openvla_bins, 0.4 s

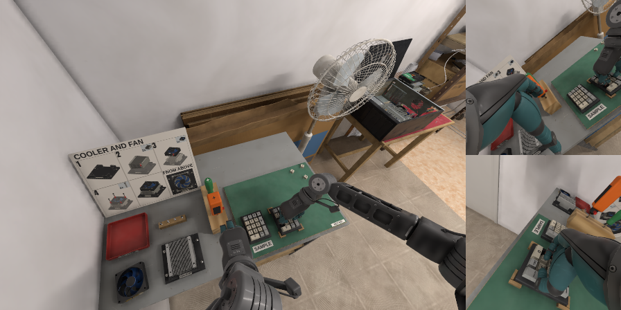R 229 266 753, 9 66 74, -95 29 -13, 9, tips 17 30 106, 18 64 107, 6 43 74, -10 40 66. L 16 255 497, 0 59 81, 23 78 -58, 96, tips 15 12 123, 21 -106 124, 4 -106 125, -13 -107 122. Base. Camera 799, 0 -59 -81

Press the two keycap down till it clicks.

128 130 131 128 129 128 26 128 128 128 128 129 129 128 128 128 128 128 128 128 128 128 128 128 128 255 128 128 128 128 128 128 128 128 128 128 128 128 128 128 128
